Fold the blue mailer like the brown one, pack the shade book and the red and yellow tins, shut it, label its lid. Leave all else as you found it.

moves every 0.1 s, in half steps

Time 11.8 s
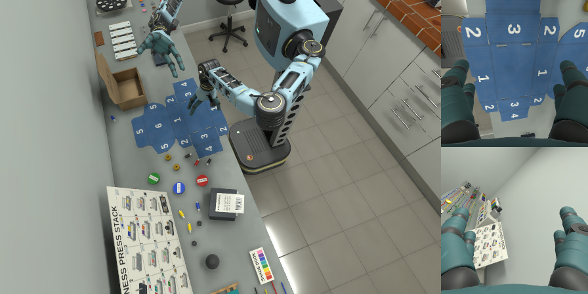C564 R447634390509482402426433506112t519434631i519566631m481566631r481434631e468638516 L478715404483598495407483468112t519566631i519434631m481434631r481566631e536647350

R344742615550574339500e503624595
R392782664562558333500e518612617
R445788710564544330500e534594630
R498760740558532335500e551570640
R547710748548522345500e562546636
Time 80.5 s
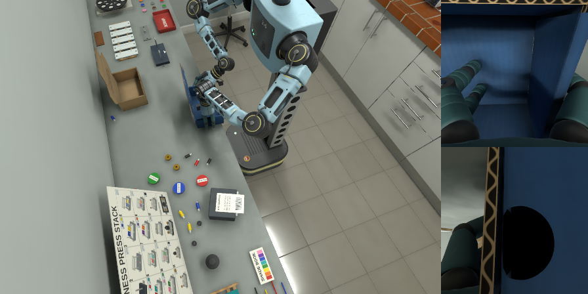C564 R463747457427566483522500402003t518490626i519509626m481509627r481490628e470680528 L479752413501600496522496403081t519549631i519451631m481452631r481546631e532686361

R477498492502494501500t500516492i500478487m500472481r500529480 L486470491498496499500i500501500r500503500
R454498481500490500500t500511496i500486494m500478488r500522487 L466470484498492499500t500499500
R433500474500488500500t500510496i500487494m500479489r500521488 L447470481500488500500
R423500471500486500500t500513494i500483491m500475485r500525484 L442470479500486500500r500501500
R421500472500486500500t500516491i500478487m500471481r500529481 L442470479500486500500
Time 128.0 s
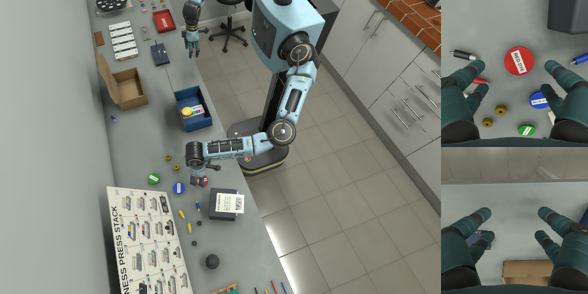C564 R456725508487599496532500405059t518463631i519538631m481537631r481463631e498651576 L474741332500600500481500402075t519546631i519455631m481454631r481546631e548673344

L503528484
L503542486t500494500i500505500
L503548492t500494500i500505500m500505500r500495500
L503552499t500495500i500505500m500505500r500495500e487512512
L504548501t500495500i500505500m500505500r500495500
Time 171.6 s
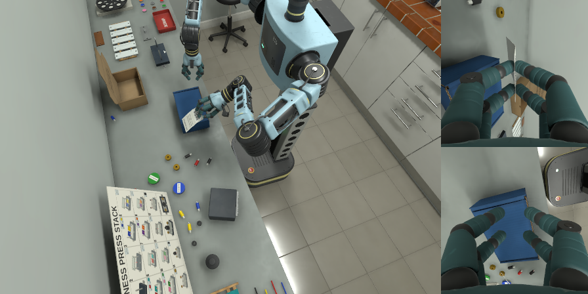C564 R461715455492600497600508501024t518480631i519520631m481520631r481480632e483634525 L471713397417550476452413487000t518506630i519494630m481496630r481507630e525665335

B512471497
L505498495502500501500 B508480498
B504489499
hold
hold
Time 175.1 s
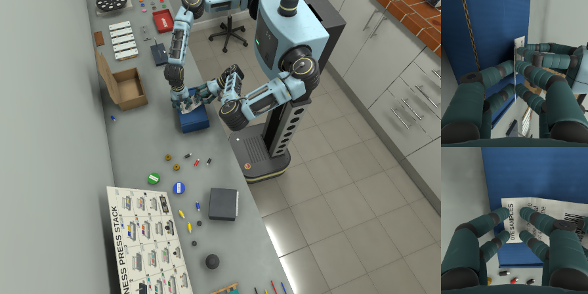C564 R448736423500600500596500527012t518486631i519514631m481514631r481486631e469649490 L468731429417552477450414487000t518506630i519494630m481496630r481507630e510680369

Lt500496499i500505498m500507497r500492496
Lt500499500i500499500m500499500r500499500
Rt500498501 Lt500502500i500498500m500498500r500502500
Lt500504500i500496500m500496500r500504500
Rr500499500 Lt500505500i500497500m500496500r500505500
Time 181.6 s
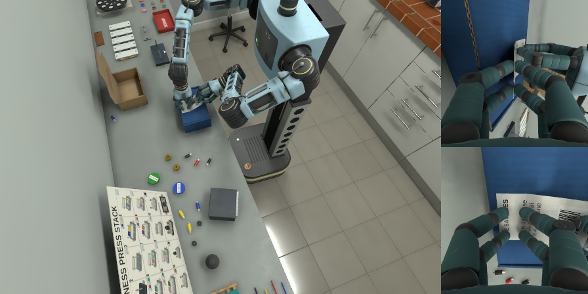C564 R451736424496600499595504530012t519485631i519514631m481514631r481486631e468648492 L469732430416548473454412485000t518506630i519493630m481493630r481505630e510682372

Li500511495m500508496
R502512501r500499500 Lt500493497i500513494m500510496r500491496
Lt500492496i500514493m500511495r500489495
Rm500501501 Li500515492m500512494r500488494
Rm500502501 Lt500494497i500511495m500508496r500491496
Ri500501501 Lt500498499i500504498m500503499r500497499
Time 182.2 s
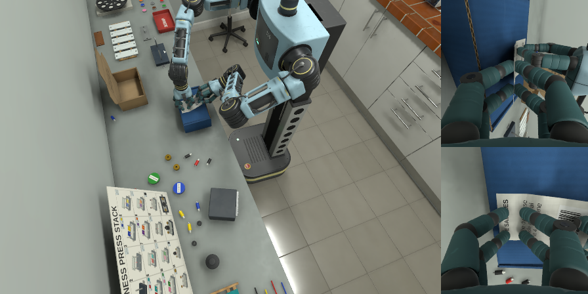C564 R451736424496600499595504530012t519485631i519514631m481514631r481486631e468648492 L469732430416548473454412485000t518506630i519494630m481493630r481505630e510682372

Lt500501500i500499500m500499500r500501500
Lt500503500i500497500m500497500r500503500
Lt500505500i500495500m500495500r500505500
Rm500503501
Li500497500m500498500
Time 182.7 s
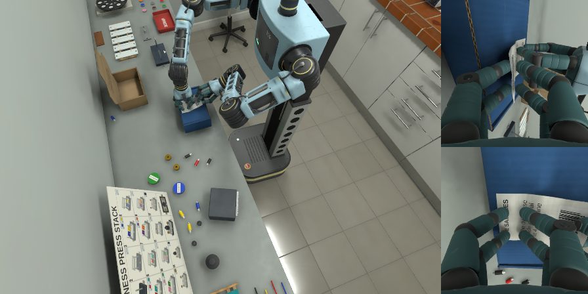C564 R451736424496600499595504530012t519485631i519514631m481514631r481486631e468648492 L470732430416548474454412485004t518510630i519490631m481489630r481509631e510682372

Rr500499501
Rt500500501i500502502 Li500499499m500501500
hold
Rr500498501
Rm500504501
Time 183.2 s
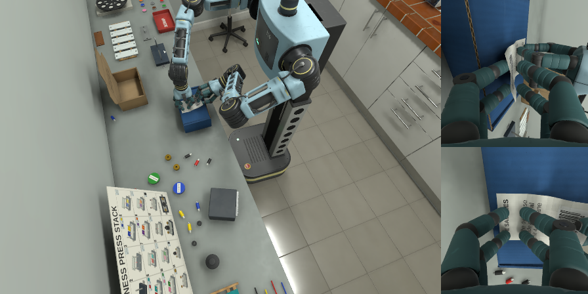C564 R451736424496600499595505530012t519486631i519514631m481514631r481486631e469648492 L469732430416548474454412485008t518511630i519487630m481489630r481511631e510682372

hold
Rm500504502 Li500501500
Ri500502501 L504500499
L513500504501500496500
Rt500499500 L527500508503500490500i500502500
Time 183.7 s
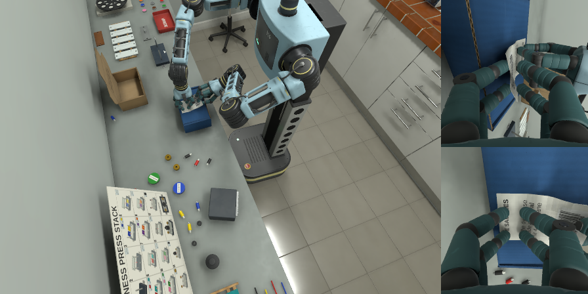C564 R451736424496600499595504530012t519486631i519514631m481514631r481486631e469648492 L470732430416548474454412485009t518511630i519486631m481489630r481511631e510682372

L539500511504500487500
Ri500502501r500497500 L548496513504498485500i500504498
L550492514505498481500
R495514503i500497500m500497500r500500499 L548488515506498479500i500504497
Rm500492500r500502500 L535488510t500501500i500502498m500499500r500501500
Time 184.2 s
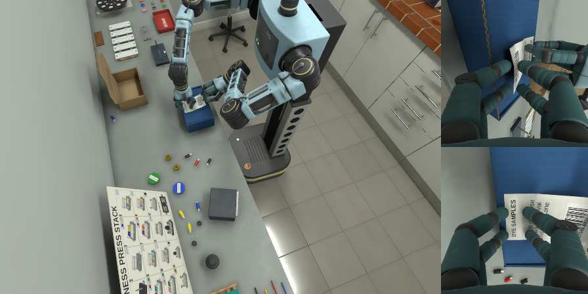C564 R452735423497600499595503530016t519485631i519517632m481523633r481484631e468648492 L478731433422558475445418482006t518511630i519489630m481489630r481511631e511683372

Ri500497500m500491499 L513496504503500490500t500502500i500499500r500502500
Rt500501500m500491499 L502500501i500497501m500498500
Ri500497500m500489499 Lt500502501m500498501r500502501
Ri500497499m500488498 Li500498501r500502500
Rm500489498
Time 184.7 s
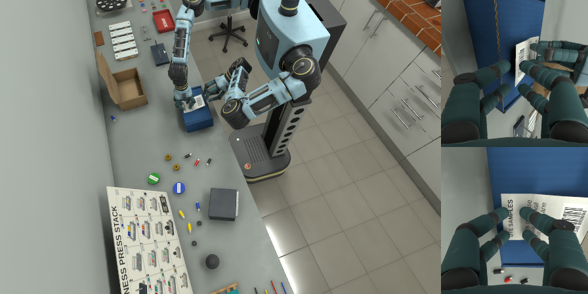C564 R451736424497600499595503530012t519485631i519514632m481519632r481486631e469648492 L480730433425561476442421481010t518514631i519487630m481487631r481513631e511684372

Lr500501500
R496510501m500488498 L503498497501500498500t500506500i500493500m500494500r500506500
R498496499501500502500i500501500m500487497e501488496 L523490477503500488500t500518500i500482500m500482500r500518500e503500497
R504480499 L544480452506498477500t500523500i500476500m500477500r500523500e512490441
R528476506m500493498 L555472428511498468500i500481500m500481500
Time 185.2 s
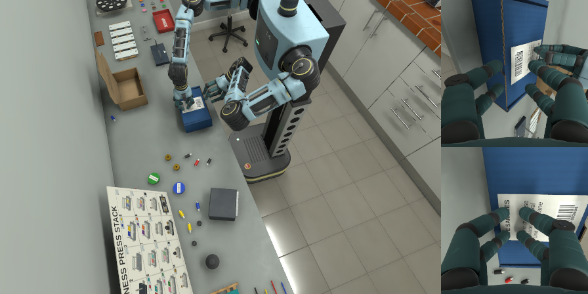C564 R451735424497600499595504531012t519486631i519514631m481509630r481486631e469647491 L483730431428565477438424480040t518529632i519473631m481473631r481527631e511683369

R547482511t500499500m500504501 L558468412512498464500
R542508512m500507502 L546468403515496463500
R521528506m500507501 L530468398517494463500
R503530503 L509470394518488466500
R496518499 L493472392519484468500
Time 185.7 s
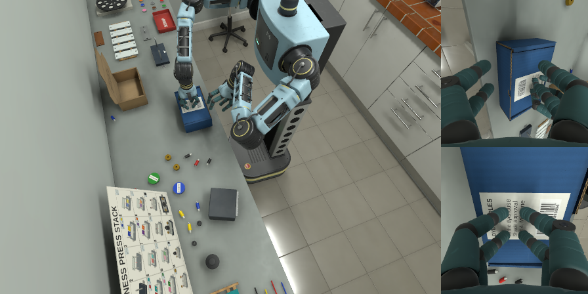C564 R456736425496600499595504531013t519485631i519514631m481513631r481486631e468646493 L491724411448584483421446471059t518538631i519462631m481462631r481537631e522676345

R494494498 L478472392520480472500
R500478500r500499500 L467476395520476474500
R538476513 L455478400519474476500
R578486526 L449478407518472480500
R575512527e500488516 L444480412517472482500
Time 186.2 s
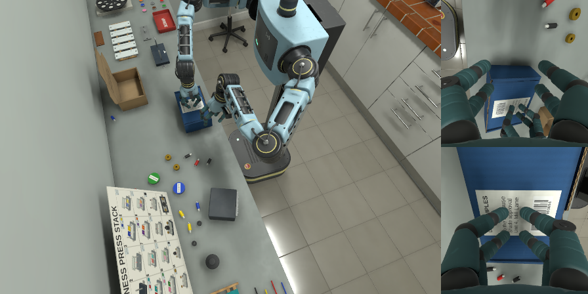C564 R458734425496600499595504531013t519485631i519514631m481514631r481486631e468644495 L485720392466593489419465453060t518538631i519462631m481462631r481538631e537667328

R543530518 L441482419514472485500
R512530508501500498500 L453488443511480491500
R499516502 L473494470505488495500
R496494499
R498478499 L498500499
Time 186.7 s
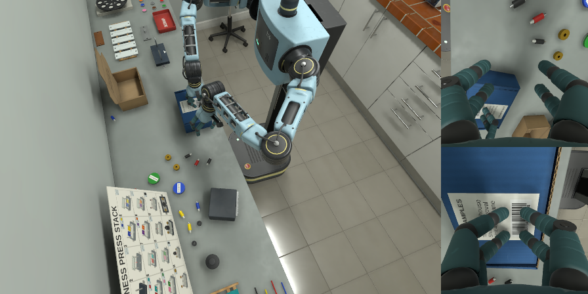C564 R466736428496600499595504531013t519486631i519515631m481514631r481486631e468644495 L477717379475597493424476439060t518538631i519462631m481462631r481538631e541664326

R515476506
R536484514
R534508514
R517528507
R502530501
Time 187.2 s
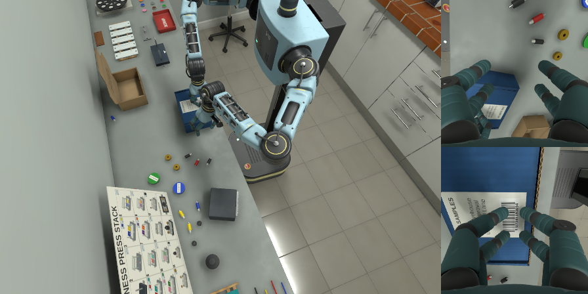C564 R469735429496600499595504531013t519485631i519514631m481514631r481486631e468643497 L476717379475597492425476439060t518538631i519462631m481462631r481538631e541664326

hold
hold
hold
hold
R505482497t500486500i500514500m500514500r500485500
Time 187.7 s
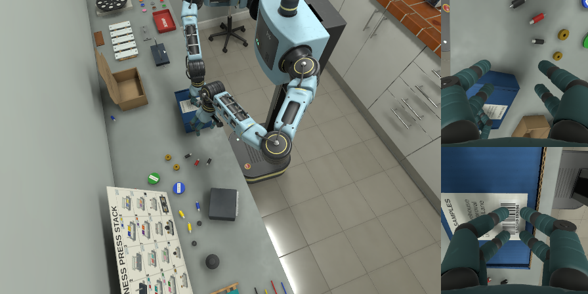C564 R469736429496600499595504531013t519486631i519515631m481514631r481486631e468644496 L477717379475597492425476439060t518538631i519462631m481462631r481538631e540664326

R504454499t500471499i500529499m500529499r500470499e502470507
R482442541496510505500t500472499m500527500r500471499e503458549
R458446592495518511500t500487500i500514500m500514500r500486500e508454598
R441456631491526516500t500499500i500503500m500503500r500498500e518458636
R433458645491530518500t500504500
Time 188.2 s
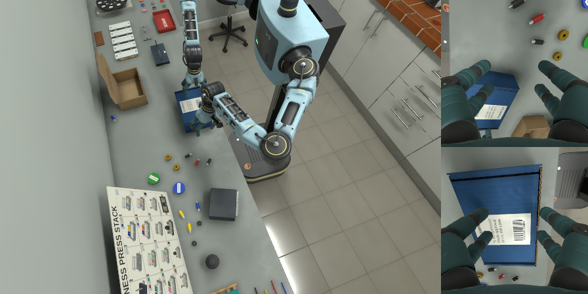C564 R462727442490599496597510521063t519460631i519539631m481539631r481460631e469637509 L477717379475597492425476439060t518538631i519462631m481462631r481538631e541664326

R431458643491530518500t500503500
R430456638491530516500i500499500m500499500e557506653
R433456637489530516500e572524653
R436458632489530516500e578538636
R456470598492522512500e562528592
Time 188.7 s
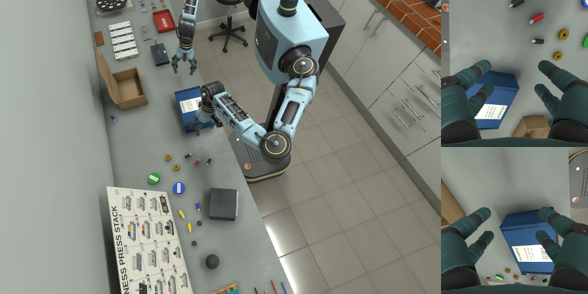C564 R448718470478597491598522499060t519462631i519539631m481539631r481461631e481637540 L476717379475597492425476439060t518538631i519462631m481462631r481538631e541664326

R476484558e535518547
hold
hold
hold
hold
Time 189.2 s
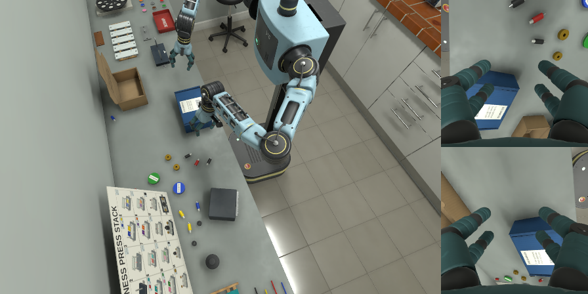C564 R446717474476597492597524495060t519462631i519539631m481539631r481461631e486640547 L476717379475597492425476439060t518538631i519462631m481462631r481538631e541664326

hold
hold
R503498503
hold
hold
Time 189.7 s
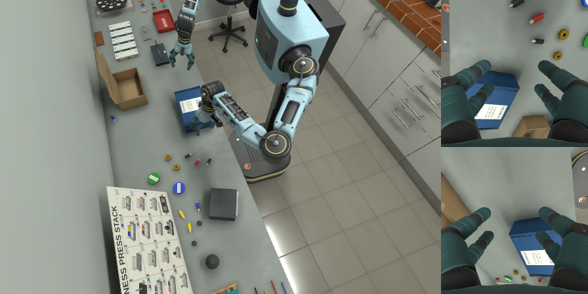C564 R446717475475597492597524495060t519462631i519539631m481539631r481461631e486640547 L476717379475597492425476439060t518538631i519462631m481462631r481538631e541664326

hold
hold
hold
hold
hold
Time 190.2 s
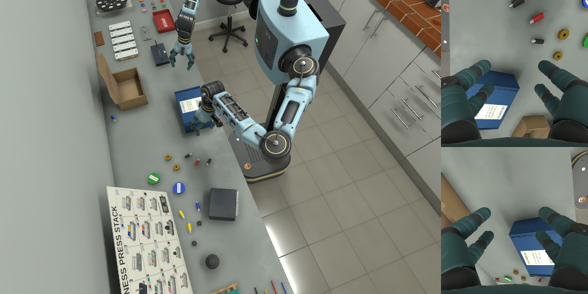C564 R446717475475597492597524495060t519462631i519539631m481539631r481461631e486640547 L476717379475597492425476439060t518538631i519462631m481462631r481538631e541664326

done
